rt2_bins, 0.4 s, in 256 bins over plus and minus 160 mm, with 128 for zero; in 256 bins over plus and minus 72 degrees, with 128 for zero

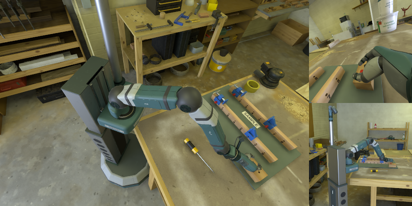R 819 19 98, 67 55 -50, 65 -76 2, 18, tips 15 24 124, 15 70 126, 6 43 74. Base. Camera 346 -388 915, -16 56 -81, 94 34 5

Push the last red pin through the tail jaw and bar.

0 131 124 124 132 127 126 207 128 128 128 128 128 128 128 128 128 128 128 128
